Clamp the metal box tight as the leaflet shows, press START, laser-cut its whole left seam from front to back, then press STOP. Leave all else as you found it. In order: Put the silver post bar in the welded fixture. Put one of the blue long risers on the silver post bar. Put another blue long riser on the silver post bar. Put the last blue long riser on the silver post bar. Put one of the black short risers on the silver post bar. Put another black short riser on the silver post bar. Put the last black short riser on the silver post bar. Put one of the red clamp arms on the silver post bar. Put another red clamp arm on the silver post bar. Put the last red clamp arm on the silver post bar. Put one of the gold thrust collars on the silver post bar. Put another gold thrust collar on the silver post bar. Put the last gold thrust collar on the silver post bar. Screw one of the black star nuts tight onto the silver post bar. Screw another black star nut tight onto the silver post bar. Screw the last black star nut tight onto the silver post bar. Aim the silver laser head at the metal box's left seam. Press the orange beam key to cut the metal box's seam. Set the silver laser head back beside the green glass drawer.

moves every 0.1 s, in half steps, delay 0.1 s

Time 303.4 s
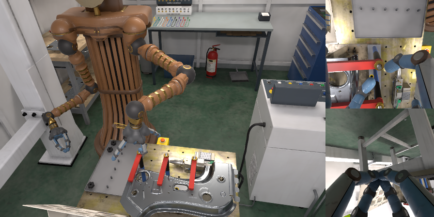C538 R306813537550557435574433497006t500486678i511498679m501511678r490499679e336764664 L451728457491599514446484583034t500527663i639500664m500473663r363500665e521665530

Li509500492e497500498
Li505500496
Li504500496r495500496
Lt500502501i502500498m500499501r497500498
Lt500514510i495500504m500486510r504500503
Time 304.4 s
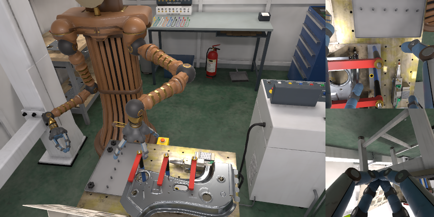C538 R306813537550558435574433497006t500486678i511498679m501511678r490499679e336764664 L451728457491599514446484583169t500594682i616500676m500406683r386500678e520665530

hold
hold
L488496511t500498499i497500500m500500499r502500500
L480496522498500499500t500488499i492500500m500506499r508500500
L472496532i487500500m500511499r512500500
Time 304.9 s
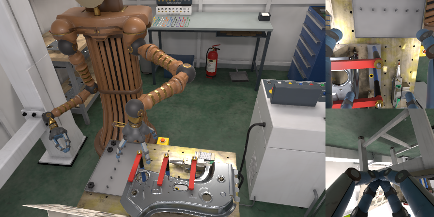C538 R306813537550558435574433497006t500486678i511498679m501511678r490499679e336764664 L450727459491599514446484583195t500607679i609500679m500392679r391500679e521666531

L467496538498498499500t500490500i488500500m500511500r512500500
L460498545498498499500t500494500i488500500m500512500r511500500
L454498548498498499500t500495500i488500500m500512500r512500500e498500499
L452498551498498499500t500495500i488500500m500512500r512500500
L452498554497498498500t500494500i488500500m500512500r512500500
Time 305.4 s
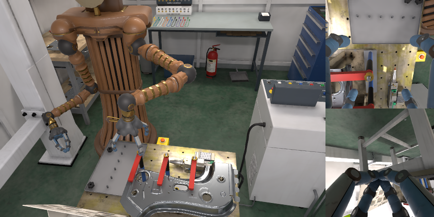C538 R306813537550558435574433497006t500486678i511498679m501511678r490499679e336764664 L440727470493599511444487582163t500593679i589500679m500410679r410500679e522666531

L451498556t500493500i488500500m500512500r512500500
L451498553497500500500t500492500i488500500m500512500r512500500
L451498553497498500500t500492500i488500500m500512500r512500500e489502491
L452498554498498499500t500491500i488500500m500512500r512500500e486496489
L452498554498498499500t500491500i488500500m500512500r512500500e481498485
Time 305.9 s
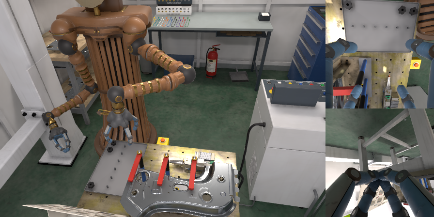C538 R306813537550558435574433497006t500486678i511498679m501511678r490499679e336764664 L426727484494600508443490581135t500582679i572500679m500427679r428500679e520666530

L451498556498498499500t500490500i488500500m500512500r512500500e480502484
L451498556498500499500t500491500i488500500m500512500r512500500e476498481
L452498551498500499500t500489500i488500500m500512500r512500500
L452500554498498499500t500488500i488500500m500512500r512500500
L452500554498498499500t500488500i488500500m500512500r512500500
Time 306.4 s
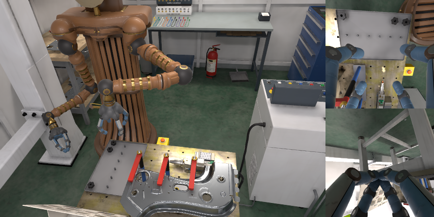C538 R306813537550557435574433497006t500486678i511498679m501511678r490499679e336764664 L413727498496600505441494581102t500567679i554500679m500445679r445500679e514666525

L452502554497498498500t500488500i488500500m500512500r512500500
L452506554t500488500i488500500m500512500r513500500
L453514552498498499500t500488500i489500500m500512500r512500500
L455520551496498499500t500488500i495500500m500505500r506500500e462508477
L456528549496498499500t500488500i496500500m500505500r504500500e455508477
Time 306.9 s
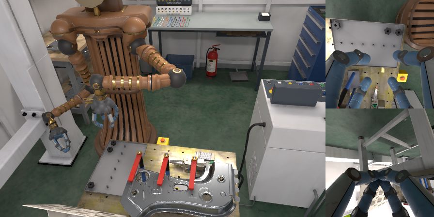C538 R306813537550558435574433497006t500486678i511498679m501511678r490499679e336764664 L400730512499600502439497579066t500548679i538500679m500462679r463500679e504667519

L460536545497498498500i499500500m500501500e456518478
L465546538t500499499i493500498m500507498r507500498e462526483
L471552533t500499500i499500500m500501500r501500500
L479558527i499500499m500502499r502500499
L483562522t500495499i496500498m500504498r504500498
